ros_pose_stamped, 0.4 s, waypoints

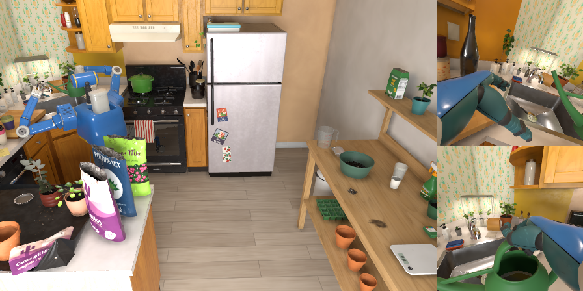R 535 -81 308, 58 41 -71, 71 -68 19, 0, tips 49 76 96, 20 42 81, 4 41 51. L 456 229 236, 44 -73 -53, -87 -48 -6, 96, tips 15 12 123, 21 -106 124, 4 -106 125. Base. Camera -2398 1155 1150, 58 -66 -48, -75 -66 0
right_pose: {position: {x: 0.5353, y: -0.0810, z: 0.3084}, orientation: {x: -0.835, y: -0.394, z: -0.378, w: 0.065}}
right_gripper: {position: 0.0000}
right_thumb: {thumb_x: 0.0489, thumb_y: 0.0762, thumb_z: 0.0957}
right_index: {index_x: 0.0200, index_y: 0.0419, index_z: 0.0809}
right_middle: {middle_x: 0.0044, middle_y: 0.0414, middle_z: 0.0511}
left_pose: {position: {x: 0.4556, y: 0.2285, z: 0.2357}, orientation: {x: 0.745, y: -0.457, z: 0.432, w: 0.225}}
left_gripper: {position: 0.0960}
left_thumb: {thumb_x: 0.0151, thumb_y: 0.0119, thumb_z: 0.1231}
left_index: {index_x: 0.0212, index_y: -0.1056, index_z: 0.1243}
left_middle: {middle_x: 0.0041, middle_y: -0.1062, middle_z: 0.1253}
base: {forward: 0.0000, left: 0.0000, turn_left: 0.000}

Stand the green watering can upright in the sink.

right_pose: {position: {x: 0.5340, y: -0.0815, z: 0.3100}, orientation: {x: -0.837, y: -0.394, z: -0.374, w: 0.064}}
right_thumb: {thumb_x: 0.0407, thumb_y: 0.0788, thumb_z: 0.0964}
right_index: {index_x: 0.0217, index_y: 0.0405, index_z: 0.0687}
right_middle: {middle_x: 0.0055, middle_y: 0.0440, middle_z: 0.0498}
left_pose: {position: {x: 0.4549, y: 0.2282, z: 0.2361}, orientation: {x: 0.744, y: -0.457, z: 0.432, w: 0.224}}
base: {forward: 0.0026, left: -0.0045, turn_left: -0.025}
